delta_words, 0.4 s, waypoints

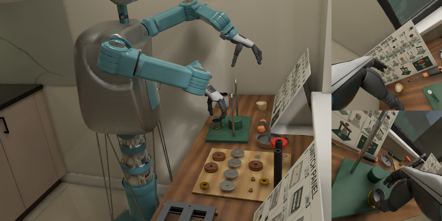R 154 601 1322, 1 100 -2, 60 -2 -80, 50, tips 15 14 125, 24 79 126, 6 79 125. L 315 417 1443, 0 100 0, -100 0 3, 96, tips 15 12 123, 24 -105 124, 6 -106 125. Base. Camera 680, -5 39 92, 99 12 0

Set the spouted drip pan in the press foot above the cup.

R right 55 up 29 near 34 cw 1 open 15t500493500i500509500m500508500 L right 0 B500500500
